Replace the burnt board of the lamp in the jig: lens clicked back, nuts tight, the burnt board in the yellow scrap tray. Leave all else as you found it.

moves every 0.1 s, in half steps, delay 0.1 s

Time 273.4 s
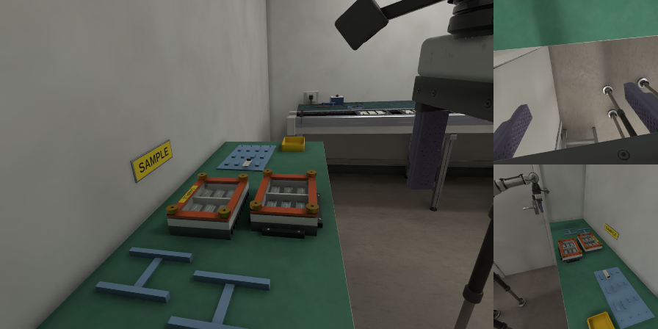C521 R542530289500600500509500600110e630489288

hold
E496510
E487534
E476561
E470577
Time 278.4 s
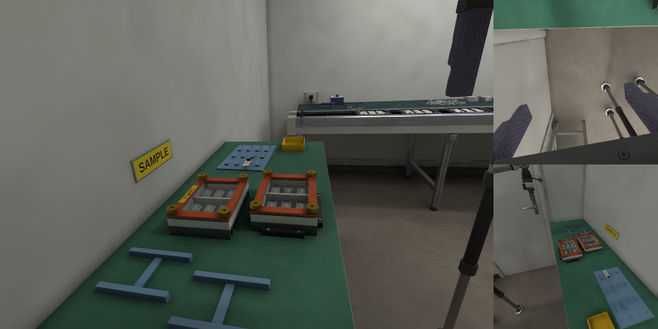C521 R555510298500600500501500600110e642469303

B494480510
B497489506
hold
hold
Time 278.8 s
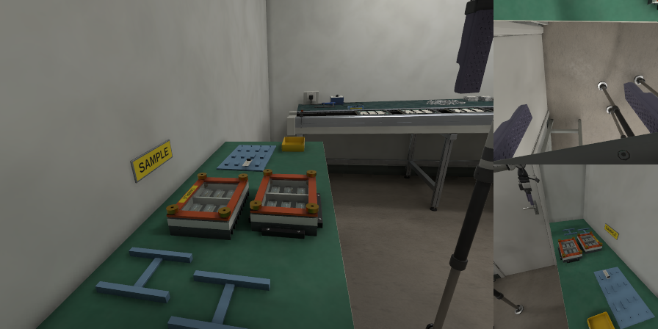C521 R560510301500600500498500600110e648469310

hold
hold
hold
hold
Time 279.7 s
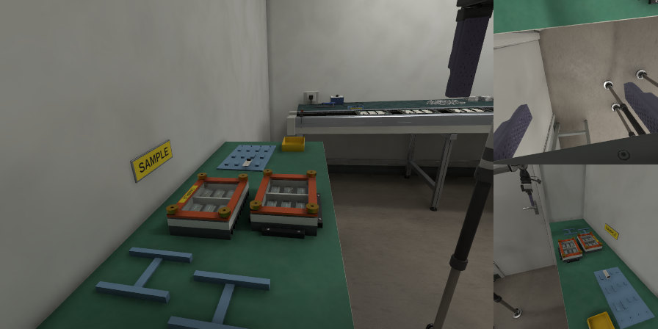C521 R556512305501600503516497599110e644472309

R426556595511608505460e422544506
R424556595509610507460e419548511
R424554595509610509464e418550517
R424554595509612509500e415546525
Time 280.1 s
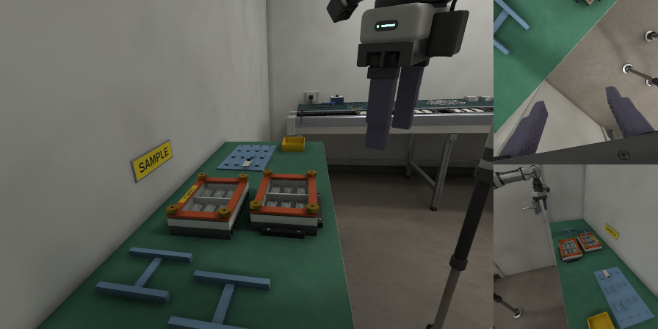C521 R542524324502600509578493562070e629481310

R426556595507612509500e414542534
R426554595506610511500e414540540
R426554593504610514500e417536545
R423554591498610514500e418526553
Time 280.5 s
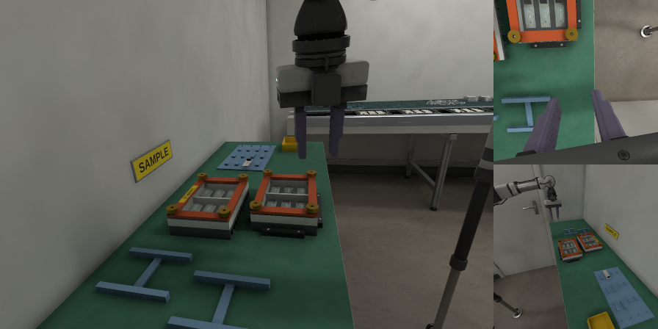C521 R526535343504599512599497487037e610490317

R423556589492610515500e421522559
R425552587488608514500e424518565
R439542569487588510500e443512556
R458530546489560508500
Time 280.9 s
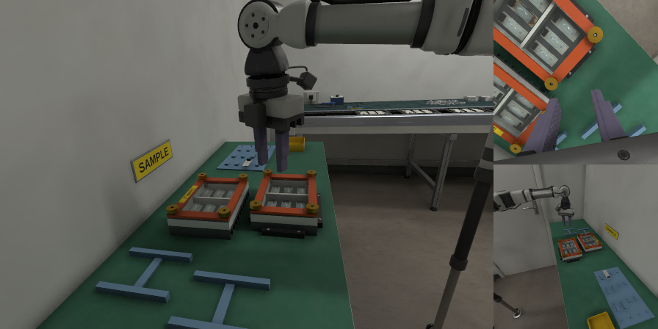C521 R510546362502600505560503420037e593495329

R479514521495532505500
R493504507
hold
hold
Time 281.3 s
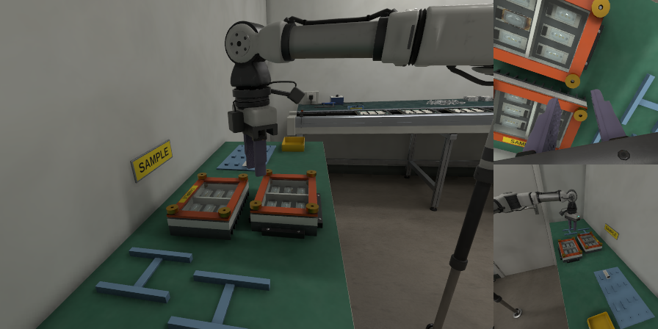C521 R504551368500600500535500406037e588496335

R496536503
R495572505500498500500
R495590505e499542504
R496576503e497530504
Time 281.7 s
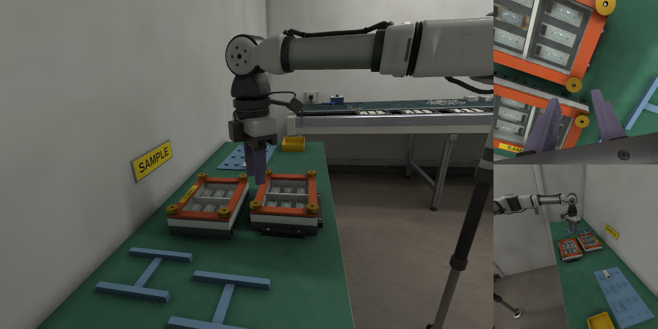C521 R504558369500600500535500406037e587500335

R498546500e500520502
hold
hold
hold
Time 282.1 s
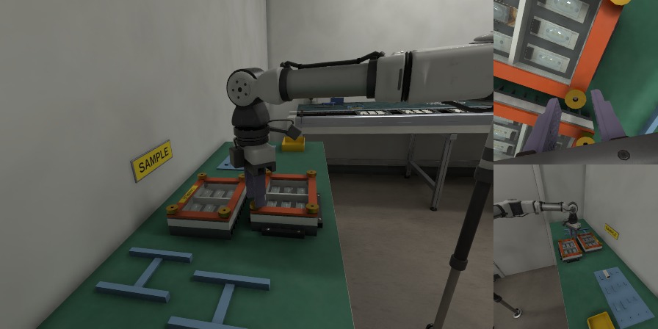C521 R503568370500600500535500407037e587505336

R502508502498500500500
R502518502
R502520502
R500516500
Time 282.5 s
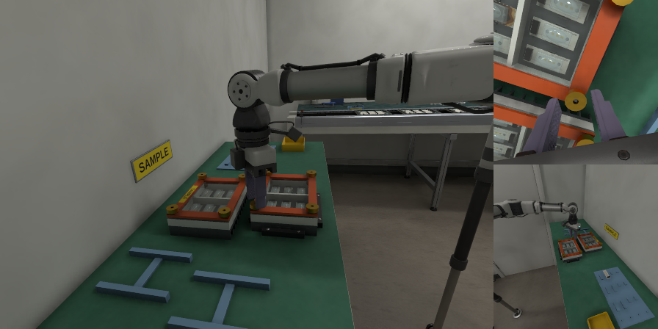C521 R504570370500600499536500407037e587505336

hold
hold
hold
R500500500500500500463
hold
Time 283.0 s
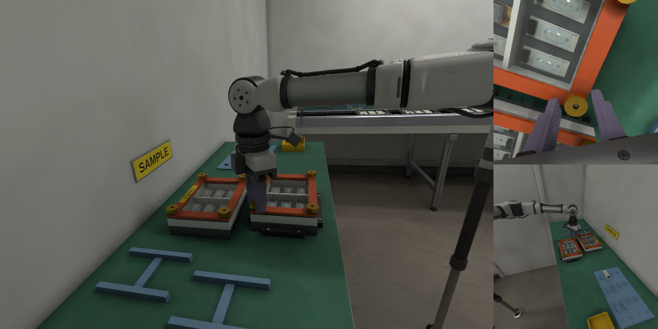C521 R504572370500600499535500407037e587506336

hold
hold
hold
hold
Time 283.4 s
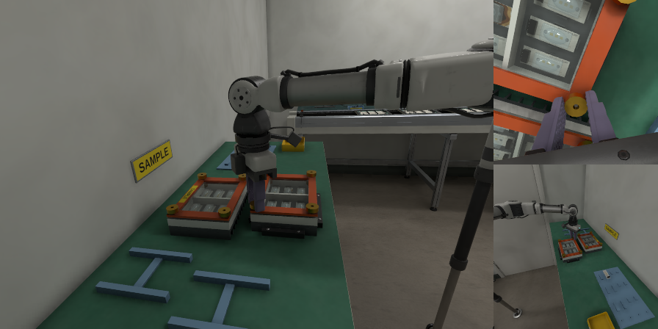C521 R504572370500600499535499407025e587507336

R500500500500478500500
R500500500500436502500e502500498
R500500498500404502500
R500500498502394502500
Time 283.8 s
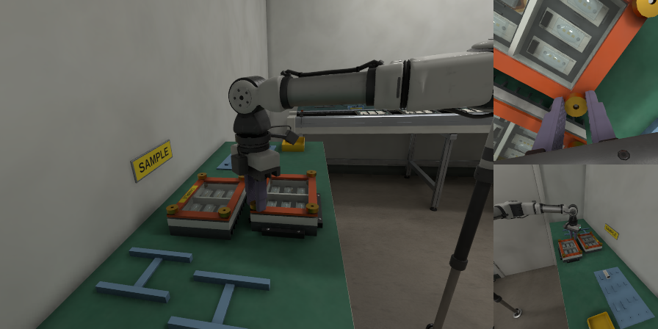C521 R504572370500600499561500420025e587507336

R500500498502394502500e502502498
R502500498502392502500
R502500498500392502500
R502500498500392500500e502508500
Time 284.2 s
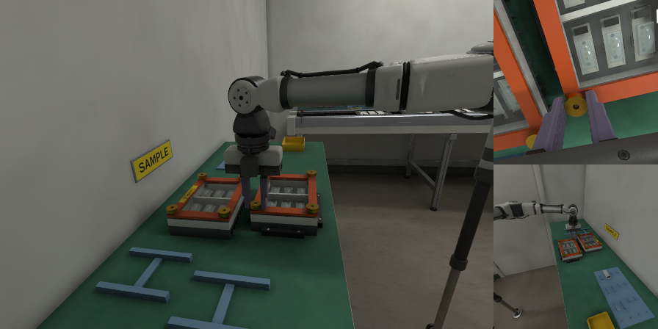C521 R503572370500600500599500485025e587507336

R502500498500392500500
R502500498500392502500e502502498
R502500500500392502500
R504500499500394502500
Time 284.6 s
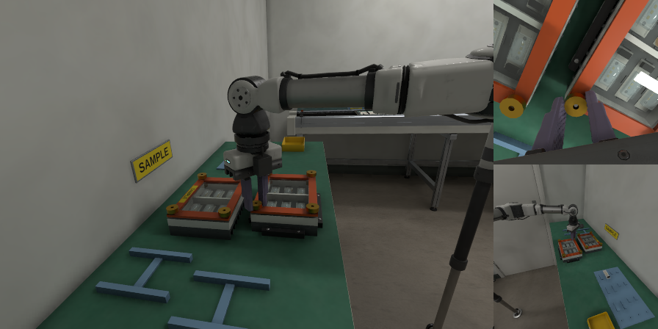C521 R503572370500600500582500558025e587509336

R504500499500394502500e502506498
R504500499500392500500
R504500501500392500500e502506500
R504500501500392500500
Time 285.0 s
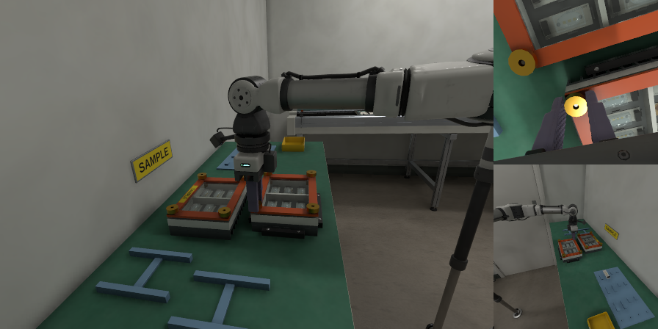C521 R503572370499600499519501598025e587510336

R504500501502394500500e500506500
R504500501502394500500
R504502503502394500500
R504502503502392500500e504510499
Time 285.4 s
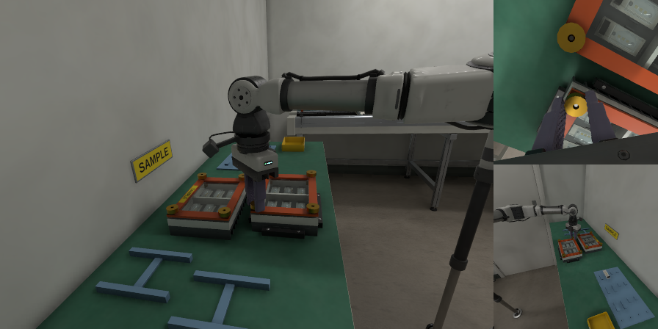C521 R503572369499600499445501584025e587512336

R503502504502392502500
R503502504502392502500
R503502506502394502500e502510500
R503502506502394502500
